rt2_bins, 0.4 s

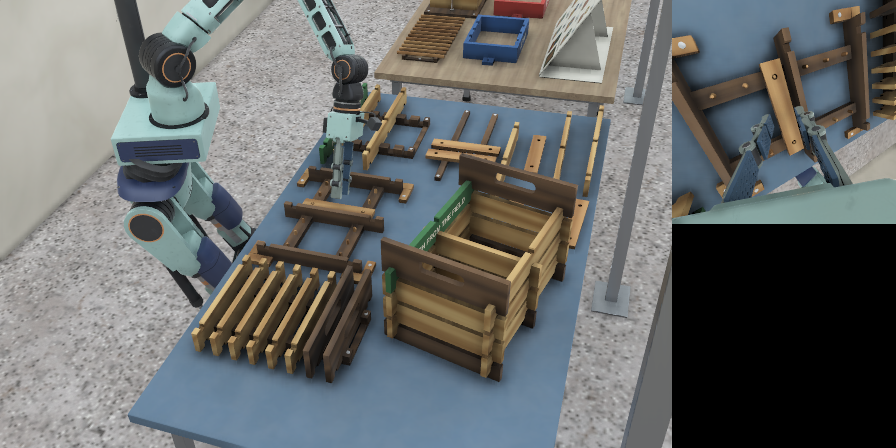R 426 -165 870, -13 -37 -92, -32 -86 40, 38. Base. Camera 508 -1698 1944, -5 79 -61, 100 1 -7

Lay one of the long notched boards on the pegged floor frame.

0 179 168 144 151 118 80 185 128 128 128
